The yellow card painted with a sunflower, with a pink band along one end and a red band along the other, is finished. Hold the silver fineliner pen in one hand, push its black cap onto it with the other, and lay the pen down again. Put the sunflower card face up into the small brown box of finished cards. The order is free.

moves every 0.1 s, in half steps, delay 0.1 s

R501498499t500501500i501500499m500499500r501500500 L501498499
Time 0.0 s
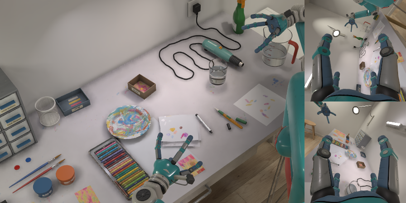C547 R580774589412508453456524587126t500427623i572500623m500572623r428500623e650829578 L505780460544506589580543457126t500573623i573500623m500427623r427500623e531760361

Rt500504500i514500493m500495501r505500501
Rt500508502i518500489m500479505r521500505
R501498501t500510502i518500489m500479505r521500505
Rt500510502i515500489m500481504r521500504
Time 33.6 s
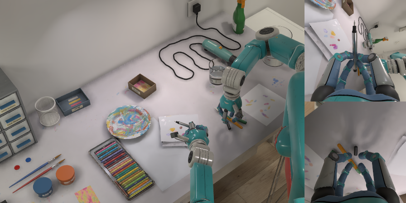C547 R555845546500600500418500557023t500481622i518500622m500518622r482500622e597800603 L520824518496537593465412533011t500511622i514500623m500487623r489500622e526792397

R502524496t500499501i502500501m500502501r498500501 Lt501486492i478498486m503523485r518498489
R501516499r498500501 Lt501486492i478498486m503523485r518498489
R501510499 Lt501486492i478498486m503523485r518498489
R500506500 Lt501486492i478498486m503523485r518498489
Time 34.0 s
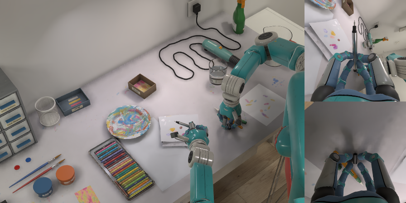C547 R555851545500600500418500557023t500481623i518500623m500518623r482500622e597802603 L520824518496537593465412533011t500511622i514500623m500487623r489500622e526792397

Rt500499500 Lt501486492i478498486m503523485r518498489
Lt501486492i478498486m504523485r518498489
Rr498500501 Lt501486492i478498486m504523485r518498489
R503500500 Lt501486492i478498487m504523485r517498490
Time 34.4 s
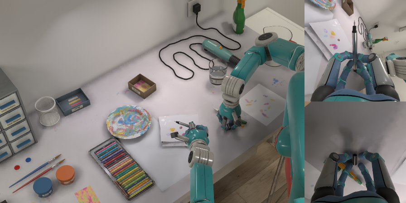C547 R555851545500600500418500557025t500481623i519500623m500519623r482500623e597802602 L520824517496537593465412533011t500511622i514500623m500487623r489500622e526792397

Rt500503500i497500500m500497500r502500501 Lt501486492i478498487m504523485r517498490
Rt500505500i496500500m500496500r504500500 Lt501486491i477498486m504523484r517498489
Ri496500500m500496500 Lt501486492i477498486m504523485r517498489
Rt500505500i495500500m500495500r505500500 Lt501486492i477498486m504523485r518498489
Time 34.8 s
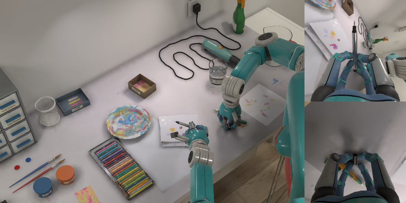C547 R555851545500600500418500557020t500484623i517500623m500517623r484500623e597802602 L520824518496537593465412533011t500511622i514500623m500487622r488500622e526792397

Rt500501500i499500500m500495500r504500500 Lt501486492i477498486m504523485r518498490
Rt500503499i495500498m500495498r504500498 Lt501486492i477498486m504523485r517498490
Rt500510494i485500492m500486492r513500492 Lt501486492i477498486m504523485r517498490
Rt500516490i477500485m500478485r522500486 Lt501486492i478498486m504523485r518498489
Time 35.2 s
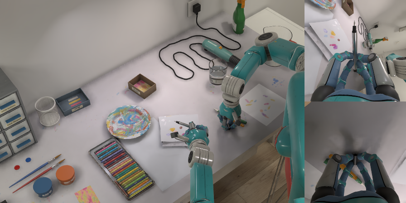C547 R555851545500600500418500557015t500486623i515500623m500514623r486500622e597802603 L520824518496537593465412533011t500511623i513500623m500487622r488500622e526792397

Rt500517490i476500485m500477485r523500485 Lt501486491i478498486m504523485r518498489
Rt500515491i478500486 Lt501486492i478498486m504523485r518498490
Lt501486492i477498486m504523485r518498490
Lt501486492i477498486m504523485r518498490
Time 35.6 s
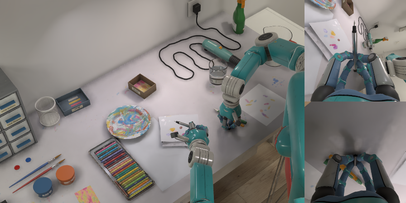C547 R555851545500600500418500557012t500488622i513500622m500513622r487500621e597802602 L520824518496537593465412533011t500511623i513500623m500487622r488500622e526792397

Lt501486492i477498486m504523485r518498489
R501496501 Lt501486492i477498486m504523485r518498489
R501482501 Lt501486492i477498486m504523485r518498489
R500462500500502500500 Lt501486492i477498486m504523485r518498489
R496448498497514500500 Lt501486492i477498486m504523485r518498490
R487440498493530498500 Lt501486492i477498486m504523485r518498490
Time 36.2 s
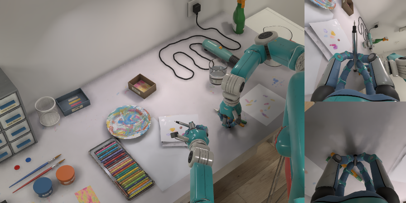C547 R555848545500600500418500557012t500488622i513500622m500513622r487500621e597800603 L520824518496537593465412533011t500511623i513500623m500487622r488500622e526792397

R475450496485556495500 Lt501486492i477498486m504523485r518498490
R463466493479582492500e497512494 Lt501486492i477498486m504523485r518498489
R461476493476594489500e503522492 Lt501486492i477498486m504523485r518498489
R458476493473596489500e504522493 Lt501486492i477498486m504523485r518498489
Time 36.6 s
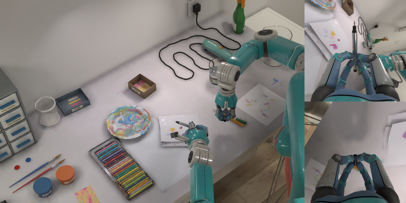C547 R548837543501599487456512589011t500488621i513500622m500513622r487500621e595800602 L520824518496537593465412533011t500511623i513500623m500487622r488500622e526792397

R458476493473596487500e503520492 Lt501486492i477498486m504523485r518498489
R458478493474596481500 Lt501486492i477498486m504523485r518498489
R458478493472594477500 Lt501486492i477498486m504523485r518498489
R459478492471592472500 Lt501486492i477498486m504523485r518498490
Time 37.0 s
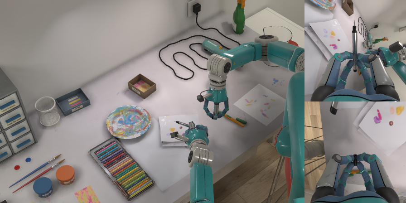C547 R540833542496596471519529594011t500488621i513500622m500513622r487500621e595803601 L520824518496537593465412533011t500511623i513500623m500487622r488500622e526792397

R458476493471590469500 Lt501486492i477498486m504523485r517498490
R458476493470588465500 Lt501486492i477498486m504523485r517498489
R459478492467588462500 Lt501486492i477498486m504523485r518498489
R459478492466586458500e488522481 Lt501486492i477498486m504523485r518498489
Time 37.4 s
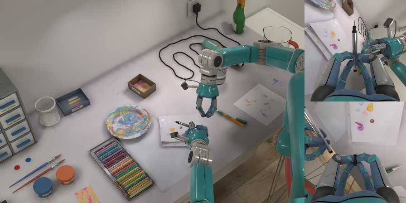C547 R529828540491588453584532543011t500488621i513500622m500513622r487500621e592808597 L520824518496537593465412533011t500511623i513500623m500487622r488500622e526792397

R459478492465582454500e484522480 Lt501486492i477498486m504523485r517498490
R458478493466580450500e482516481 Lt501486492i477498486m504523485r517498490
R458478493463576447500 Lt501486492i477498486m504523485r517498490
R459478492461574444500 Lt501486492i477498486m504523485r517498490
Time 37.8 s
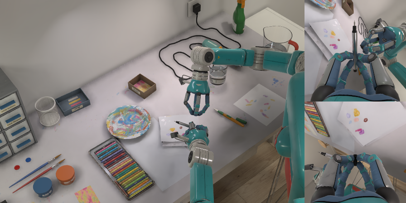C547 R519823538486577438598501479011t500488621i513500622m500513622r487500621e588811593 L520824518496537593465412533011t500511623i513500623m500487622r488500622e526792397

R461478493459570439500 Lt501486492i477498486m504523485r517498490
R458476493459568437500 Lt501486492i477498486m504523485r517498490
R456478492461564432500 Lt501486492i477498486m504523485r517498490
R459478492460560431500 Lt501486492i477498486m504523485r517498490
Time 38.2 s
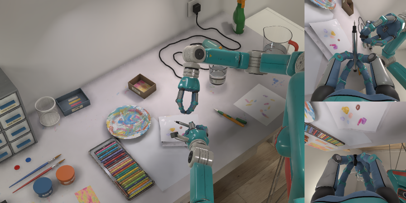C547 R510819536481563425563449441011t500488621i513500622m500513622r487500621e584813589 L520824518496537593465412533011t500511623i513500623m500487622r488500622e526792397

R459478492458556429500e475506477 Lt501486492i477498486m504523485r517498490
R459478492457552428500 Lt501486492i477498486m504523485r517498490
R461480490455550427500 Lt501486492i477498486m504523485r517498490
R465482489457548428500 Lt501486492i477498486m504523485r517498490
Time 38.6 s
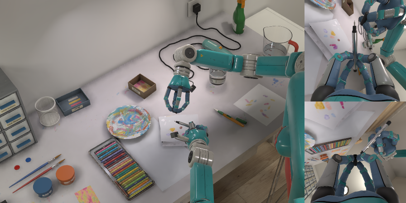C547 R501815534479550416508416447011t500488621i513500622m500513622r487500621e580813586 L520824518496537593465412533011t500511623i513500623m500487622r488500622e526792397

R481494477466536444500 Lt501486492i477498486m504523485r517498490
R497508465476524463500 Lt501486492i477498486m504523485r517498490
R508514465488514481500 Lt501486492i477498486m504523485r517498490
R512514472497504494500 Lt501486492i477498486m504523485r517498490
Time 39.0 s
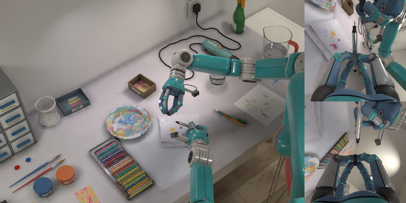C547 R496814529473538411459412475011t500488621i513500622m500513622r487500621e579816583 L520824518496537593465412533011t500511623i513500623m500487622r488500622e526792397

R510508482 Lt501486492i477498486m504523485r517498490
R504502493500500500500 Lt501486492i477498486m504523485r517498490
R503498500t500513492i479500487m499478485 Lt501486492i477498486m504523485r517498490
Lt501486492i477498486m504523485r517498490
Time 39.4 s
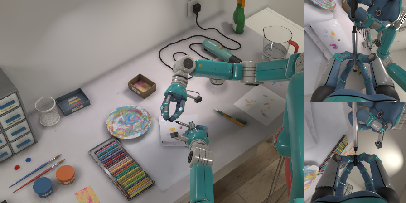C547 R497816525472537411456413477011t500488621i513500622m500513622r487500621e580818582 L520824518496537593465412533011t500511623i513500623m500487622r488500622e526792397

Lt501486492i477498486m504523485r517498490
Rm499478486 Lt501486492i477498486m504523485r517498490
R503498500 Lt501486492i477498486m504523485r517498490
R506498500t500512493m499479486 Lt501486492i477498486m505523485r517498490
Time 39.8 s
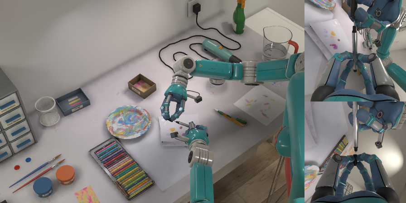C547 R497816525472537411456413477009t500489621i512500622m500512621r488500621e581818582 L520824518496537593465412533011t500511623i513500623m500487622r488500622e526792397

R508498500m499479487 Lt501486492i477499486m505523485r517498490
R510498499m499479487 Lt501486492i477499486m505523485r517498490
R510498499m499479487e506508497 Lt501486492i477499486m505523485r517498490
R508498500t500512494m499479487 Lt501486491i477499485m505523485r517498490
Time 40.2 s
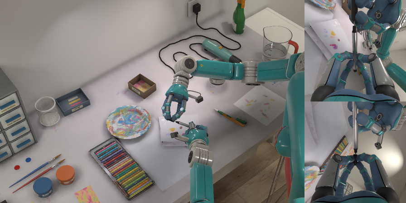C547 R499817525472537412456413477009t500489621i512500622m500512621r488500621e582819582 L520824518496537593465412533011t500511623i513500623m500487622r488500622e526792397

R507498499m499479487 Lt501486491i477499485m505523485r517498490
Rm498479487 Lt501486491i477499485m505523485r517498490
Rm498479487 Lt501486492i477499485m505523485r517498490
Rm498479487 Lt501486492i477499485m505523485r517498490
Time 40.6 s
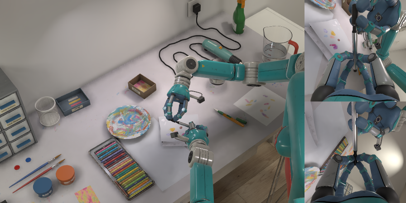C547 R500817525472537412456413477009t500489621i512500622m500512621r488500621e582820582 L520824518496537593465412533011t500511622i513500623m500487622r488500622e526792397

Rm498479487 Lt501486492i477499485m505523485r517498490
R503498500m498479487 Lt501486492i477499485m505523485r517498490
R504498499m498479487 Lt501486492i477499485m505523485r517498490
R506498500m498479487 Lt501486492i477499485m505523485r517498490
R506498500m498480487 Lt501486492i477499485m505523485r517498490
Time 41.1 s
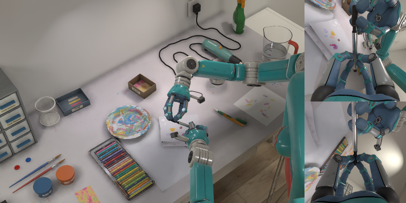C547 R500817525472537412456413477009t500489621i512500622m500512621r488500621e583820582 L520824518496537593465412533011t500512622i513500623m500487622r488500622e526792397

R507500499m498480487 Lt501486492i477499485m505523485r517498490
R507500499m498480487 Lt501486492i477499485m505523485r517498490
Rm498480487 Lt501486492i477499485m505523485r517498490
Rm498480487 Lt501486492i477499485m505523485r517498490
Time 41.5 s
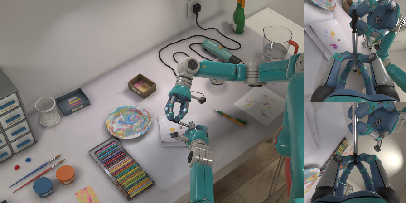C547 R501818525472537412456413477009t500489621i512500622m500512621r488500621e584820582 L520824518496537593465412533011t500512622i513500623m500487622r488500622e526792397

Rm498480487 Lt501486492i477499486m505523485r516498491
Rm498480487 Lt501486491i477499485m505523484r516498490
Rm498480487 Lt501486492i477499485m505523485r516498490
R504498499t499516489i474500480m498474481r527500479 Lt501486492i477499485m505523485r517498490
R509500497t499517489i472500479m498473480r529500478 Lt501486492i477499485m505523485r517498490
R513500499t499517488i472500478m498473479r529500477 Lt501486492i477499486m505523485r516498491
R513502499m498472479r528500478 Lt501486492i477499486m505523485r516498491
R514504498m498472479 Lt501484490i474499483m505526482r520498488
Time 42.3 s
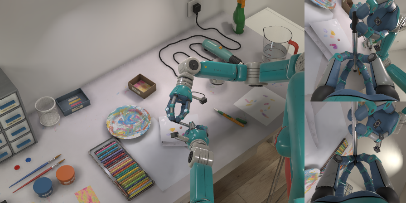C547 R502818525472537412456413477009t500489621i512500622m500512621r488500621e585821583 L520824518496537593465412533011t500512622i513500622m500487622r488500622e526792397

R514504498m498472479 Lt501482488i472499480m505528479r522499485
R517504498m498473479 Lt501480487i470499478m504530477r525499483
R517504498t499517489m498473479 Lt501480487i470499478m504530477r525499483
R516504496t499517489m498472479 Lt501480487i470499478m504530477r525499483
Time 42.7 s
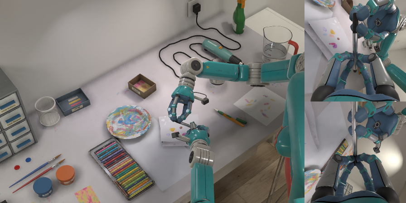C547 R504818525471537412457413478009t500489621i512500622m500512621r488500621e587822583 L521825518497537593465413534010t500511622i512500622m500487622r488500622e526792397

Rm498472479 Lt501480487i472499480m504530478r525499483
Rm498472479 Lt501480487i472499480m504530478r525499483
Rm498472479 Lt501480487i472499480m504530477r525499483
Rm498472479 Lt501481487i471499478m504530477r524499483
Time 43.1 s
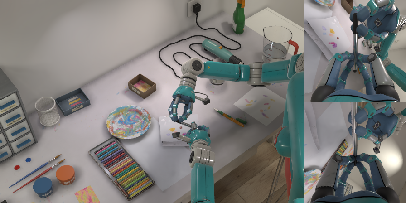C547 R505819525471537412457413478009t500489621i512500622m500512621r488500621e587822583 L521825518497537593466413534009t500510622i512500622m500488622r489500622e526792397

R507502496t499516490m498472479 Lt501483488i473499480m504529478r524499483
R500498497i472501478m498472479 Lt501483488i473499480m504529478r524498483
R494496497i472501478m498472479 Lt501483489i473499480m504529478r524498483
R490494498i472501478m498472479 Lt501483489i473498480m504529478r524498483
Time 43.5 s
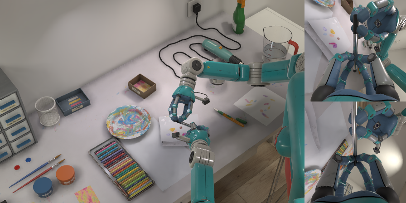C547 R504818525471537412457413477009t500489621i512500622m500512621r488500621e587821583 L521825517496537593465412534009t500510621i512500622m500488622r489500622e526792397

R490494498t499516490i472501478m498472479r529501477 Lt501483489i473498480m504529478r524498483
R496494498t499516490i472501478m498472479r529501477 L500496500t501484490i475498482m504527480r522498485
Rt499516490i472501478m497472479r529501477 Lt501488493i479498487m505523485r518498489
Rt499516490i472501478m497472479r529501477 Lt501486491i477498484m505525482r520498486
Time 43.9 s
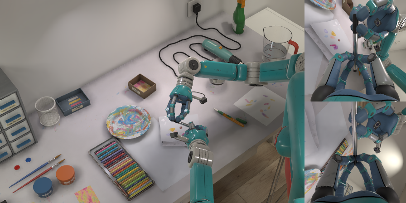C547 R502818525472537411456413477009t500489621i512500622m500512621r488500621e585820583 L519824517496537593465412533009t500510621i512500622m500488622r489500622e526792397

Rt499516490i472501478m497472479r529501477 Lt501484489i472498479m504528478r523498484
Rt499516490i472501478m497472479r529501477 Lt501490495i483499490m502517490r514499492
Rt499516490i472501478m497472479r529501477 Lt500499499i498500499m500502499r501500499
Rt499516490i472501478m497472479r529501477 Lt500501500i501500500m500499500r499500500
Rt499516490i472501478m497472479r529501477 Lt500502500i503500500m500497500r497500500
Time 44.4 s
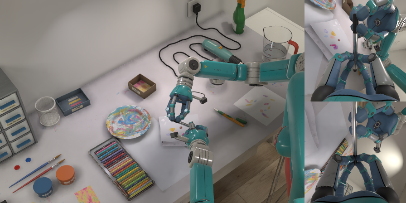C547 R502818525472537411456413477009t500489621i512500621m500512621r488500621e585820583 L520824517496537593465412533011t500512622i513500623m500487623r488500622e526792397

Rt499516490i472501478m497472479r529501477 Lt500503500i504500500m500496500r496500500
Rt499516490i472501478m497472479r529501477 Lt500508500i507500500m500492500r492500500
Rt499516490i472501478m497472479r529501477 Lt500510500i509500500m500490500r491500500
Rt499516490i472501478m497472479r529501477 Lt500510501m500491501r493500501
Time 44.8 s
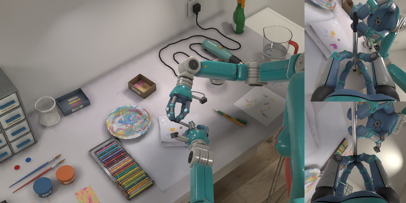C547 R502818525472537411456413477009t500489621i512500622m500512621r488500621e585820583 L520824517496537593465412533022t500517622i518500623m500482622r483500622e526792397

Rt499516490i472501478m497472479r529501477 Lt500504501i504500501m500495501
Rt499516490i472501478m497472479r529501477 Lm500500501r498500501
Rt499516490i472501478m497472479r529501477
Rt499516490i472501478m497472479r529501477
Rt499516490i472501478m497472479r529501477
Rt499516490i472501478m497472479r529501477
Rt499516490i472501478m497472479r529501476
R504494507t499515491i473501479m497474480r528501478 L502496493
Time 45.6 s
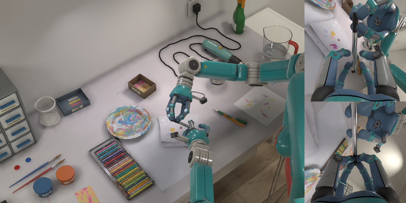C547 R502818525472537412456413477009t500489621i512500622m500512621r488500621e585820583 L520824517496537593465412533032t500523623i523500624m500477623r478500623e526792397

R508488520t499514492i474501481m497475482r527501479 L502490482
R516488532507496504500t499513492i475501481m497475482r526501480 L504484469
R527494538521488516500t499513493i476501482m497476483r526501481 L507478455
R537502531535478528500t499513493i476501482m497476483r525501481 L507474446
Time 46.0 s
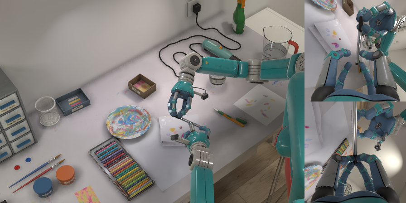C547 R506817531474542413462413469009t500489621i512500622m500512621r488500621e587818587 L520822511496537593465412533032t500523623i523500624m500477623r478500623e526791390

R545512518547470538500t499513493i476501483m497476484r525501481e513480526 L510472449
R546522508555462544500t499513493i476501483m497477484r525501481e513480523 L511476456
R549526506558456544500t499513493i476501483m497477484r525501482e509476524 L510478463
R549526506557450540500t499513493i477501483m497477484r525501482 L509480469
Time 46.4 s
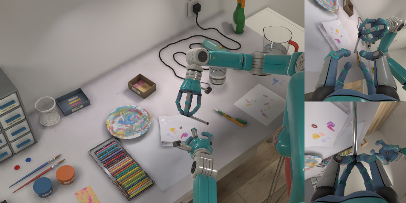C547 R515822534479567428501427432009t500489621i512500622m500512621r488500621e590813593 L522817501496537593465412533032t500523623i523500624m500477623r478500623e527788380

R548528504556446533500t499513492i477501483m497477484r525501481 L511482473
R547526503554444528500t499513492i477501483m497477484r525501481 L509484475e502484476
R548526504552440526500t499513492i477501483m497477484r525501481 L508484476
R548528504550436521500t499512493i477501483m497477485r525501482 L509484478
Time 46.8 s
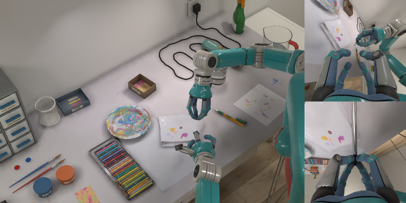C547 R525828535487586450542460419009t500489621i512500622m500512621r488500621e590808596 L523814496496537593465412533032t500523623i523500624m500477623r478500623e527787375

R548528504549434517500t499512493i477501483m497477485r525501482 L509484478
R548528504548432510500t499512493i477501483m497477485r525501482 L509484478
R549530503545430504500t499512493i477501483m497477484r525501481 L509484478
R542534501540436501500t499512493i477501483m496477484r525501481e473474498 L508484476
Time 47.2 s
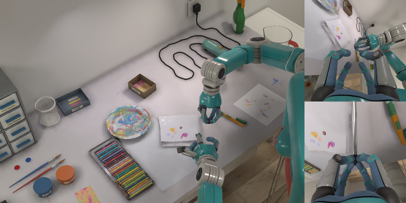C547 R535835537496598481582492443009t500489621i512500622m500512621r488500621e586802598 L525811491496537593465412533032t500523623i523500624m500477623r478500623e528784370

R532546502530450499500t499512493i477501483m496477485r525501482e480482497 L511484476
R521550502520470498500t499512493i477501483m496477485r525501482e493502496 L511482476
R511546500508488500500t499512493i477501483m496477485r525501482 L509484478
R504532499t499512493i477501483m496477484r525501481 L509484478
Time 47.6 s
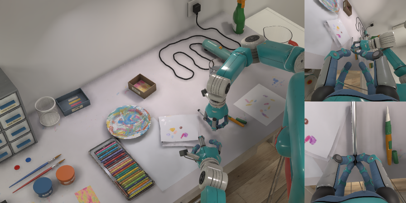C547 R541845538500600500596500471009t500489621i512500622m500512621r488500621e582800597 L527808486496537593466412533032t500523623i523500624m500477623r478500623e530782365

R501522499500500500500t499512493i477501483m496477484r525501481 L509484478
R500514500t499512493i477501483m496477484r525501481 L509484478
R501512499t499512493i477501483m496477484r525501481 L506486480
R501508499t499512493i477501483m496477484r525501481 L506490486
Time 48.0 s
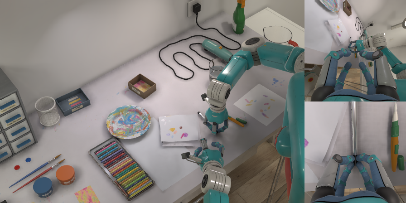C547 R541850538500600501596500472009t500489621i512500622m500512621r488500621e583802596 L528805481496537593466412534032t500523623i523500624m500477623r478500623e532778360

R501504499t499512493i477501483m496477484r525501481 L504494493
Rt499511493i477501483m496477484r525501481
Rt499511494i477501484m496477484r525501481
Rt499511494i477501484m496477484r525501481
Rt499506497i486501492m498486492r515501491
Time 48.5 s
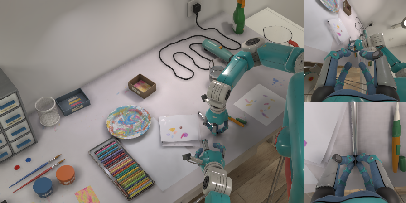C547 R541851538500600501596501472009t500489621i512500621m500512621r488500621e584803596 L529804479496537593466412534032t500523623i523500624m500477623r478500623e533777358

Rt500501500i499500500m500499500r502500500
Rt500499500i501500500m500501500r499500500
Rt500498500i503500500m500503500r497500500
Rt500497500i504500500m500503500r496500500
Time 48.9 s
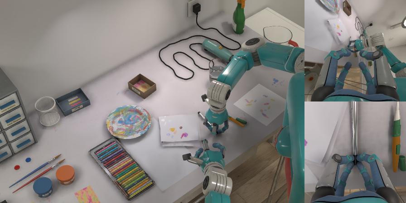C547 R541851538500600501596501472012t500488621i513500622m500514622r487500622e584803596 L529804479496537593466412534032t500523623i523500624m500477623r478500623e533777358

Rt500492500i508500500m500507500r492500500
Rt500489501i510500501m500510501r490500501
Rt500488502i509500501m500510501r490500501
Rt500494502i506500502m500507502r494500501
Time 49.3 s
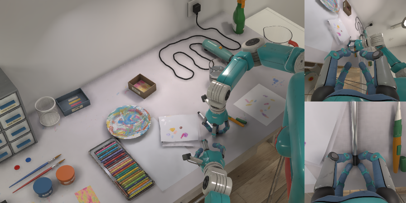C547 R541851538500600500596500472030t500477622i521500621m500521622r479500622e584803596 L529804479496537593466412534032t500523623i523500624m500477623r478500623e533777358

Rt500499501i505500502m500505502r496500501
Rt500502500i498500500m500498500r504500499
Rt500508497i489500496m500488496r514500495
Rt500513494i481500492m500480491r521500491
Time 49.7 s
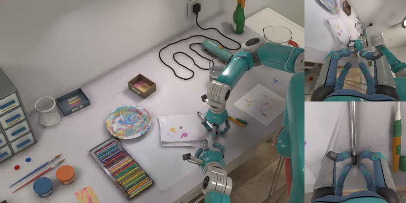C547 R541851538500600500596500472032t500477623i522500622m500523622r477500622e584803596 L529804479496537593466412534032t500523623i523500624m500477623r478500623e533777358

Rt500510496i485500494m500485494r514500494
Rt500493503i509500504m500510504r490500504
Rt500490504i514500505m500514505r486500505
Rt500489504i516500505m500515505r485500505
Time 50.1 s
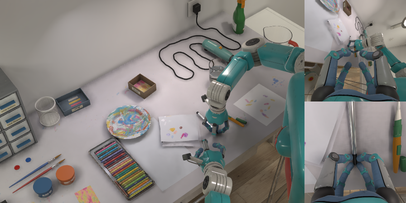C547 R541851538500600500596500472026t500479622i518500622m500519622r481500622e584803596 L529804479496537593466412534032t500523623i523500624m500477623r478500623e533777358

Rt500495502i509500502m500508502r493500502
Ri506500502r499500500
R501496501m500503501
R501478501
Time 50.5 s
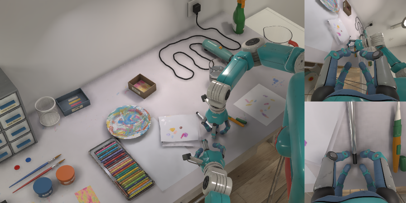C547 R541851538500600500596500472037t500475624i525500623m500525623r474500623e584803596 L529804479496537593466412534032t500523623i523500624m500477623r478500623e533777358

R501458501500500503500t500501500m500500501r501500500
R497440500500500508500i498500499m500498499r501500500
R492428500501500518500t500502499i497500499
R484422501502500528500m500498499
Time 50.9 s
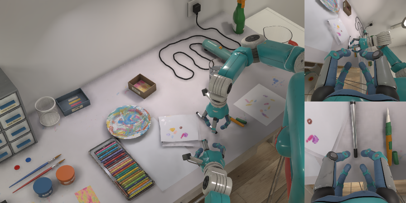C547 R540841538495600500596505472037t500475624i526500624m500525624r476500623e583799597 L529804479496537593466412534032t500523623i523500624m500477623r478500623e533777358

R482424501502500534500
R482428501499500534500
R483436502499500531500i499500500
R489454500501500521500
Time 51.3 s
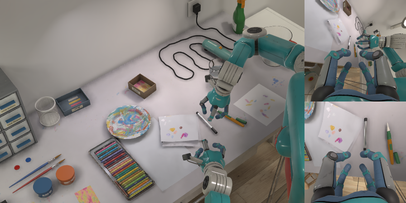C547 R536825539471596501592528472034t500477623i525500623m500524623r476500623e582792600 L529804479496537593466412534032t500523623i523500624m500477623r478500623e533777358

R493470498501500513500
R497486500
R501494501500500503500
hold
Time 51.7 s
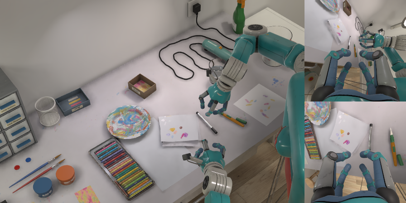C547 R534820539462593501589536472034t500477623i524500623m500524623r476500623e583790601 L529804479496537593466412534032t500523623i523500624m500477623r478500623e533777358

R501498499
hold
hold
hold
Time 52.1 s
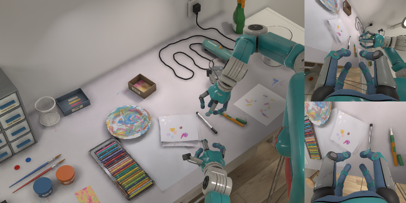C547 R534820539462593501589537472034t500477623i524500623m500524623r476500623e583790601 L529804479496537593466412534032t500523623i523500624m500477623r478500623e533777358

hold
hold
hold
hold
